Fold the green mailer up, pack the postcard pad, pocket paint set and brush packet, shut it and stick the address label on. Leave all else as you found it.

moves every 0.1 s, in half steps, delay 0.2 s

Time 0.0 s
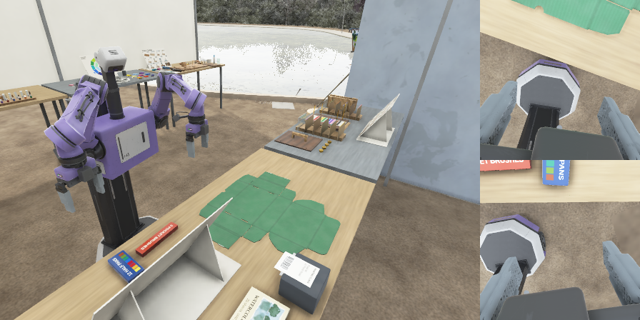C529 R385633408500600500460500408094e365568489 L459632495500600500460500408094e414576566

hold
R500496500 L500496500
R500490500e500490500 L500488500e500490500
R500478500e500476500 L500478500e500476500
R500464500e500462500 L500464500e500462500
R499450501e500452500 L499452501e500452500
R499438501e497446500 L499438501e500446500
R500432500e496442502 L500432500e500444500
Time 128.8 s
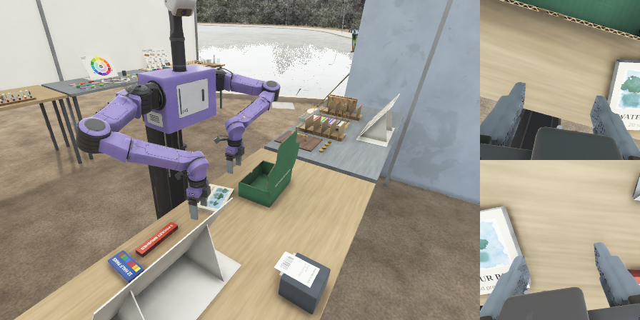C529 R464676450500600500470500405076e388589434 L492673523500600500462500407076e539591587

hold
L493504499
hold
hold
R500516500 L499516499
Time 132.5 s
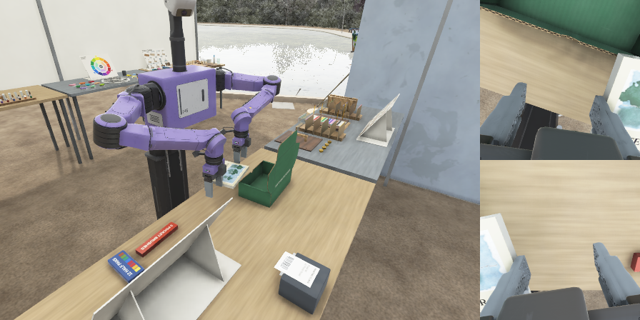C529 R481659464499600499461498408074e407584433 L508659527501600501461501408074e542584601

R587504556503508497500e593512521 L600504533499508501500e498508572
R588506555503508497500 L600506533499508501500
R588508555503508497500 L602508532499508501500
R588506552504508496500 L602506529497508500500
R590502551504508496500e582508538 L601502526497510500500
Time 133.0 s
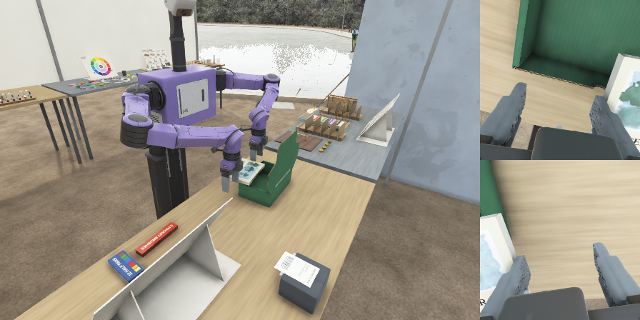C529 R497660473498600498456498410074e425586438 L528660535500600501456501410074e542585614

R589498548504510496500e581510542 L603498525497510500500e493506540
R585494546503508497500e574510544 L597494522499508501500
R562494536503506497500 L571494514499506501500
R538494524
hold
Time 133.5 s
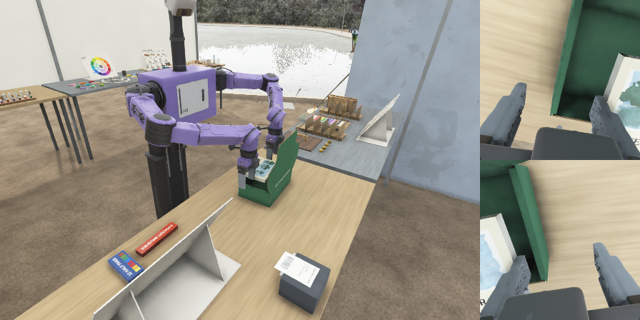C529 R513660481499600499450498413074e440587445 L547660540500600501450501413074e541585621

hold
hold
hold
hold
hold
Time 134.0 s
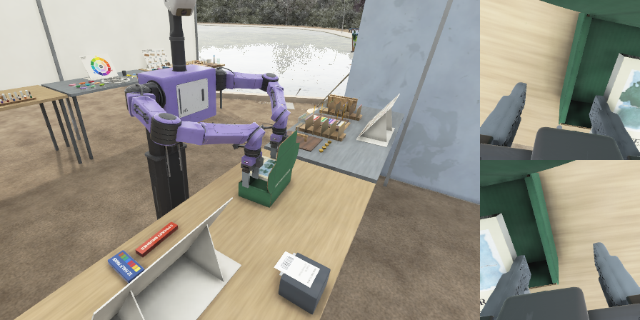C529 R515660482499600499450499413074e442587446 L549660541501600501450502414074e541585622

R503496508
R504500507 L496498493
R516514501 L507514487
R525532493 L516532482
R524552495 L516552482
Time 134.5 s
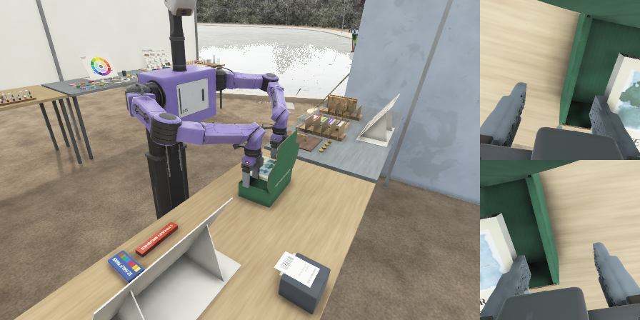C529 R515661481499600499450499413074e442587447 L550660541501600501450502413074e541585621

R518566498e515540516 L509566484
R510574504e510544515 L501574490
R504576507e508546515 L496576493
R503578508e505544515 L494578495496500502500
R503576508e506542517 L494576495
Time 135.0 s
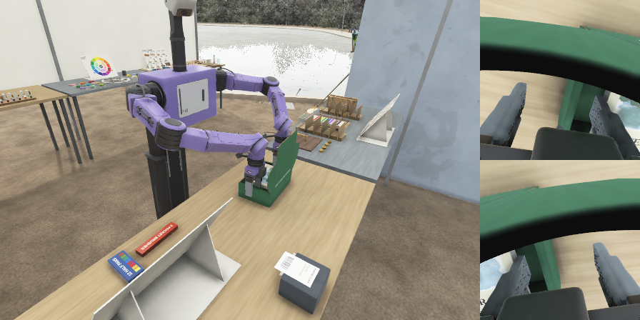C529 R518673480499600499450499414074e445594450 L553673539501600502450502413074e541591617

R503562508 L496560493
R503542508 L496542493
R503526508 L496528493
R502520507 L493520493
hold
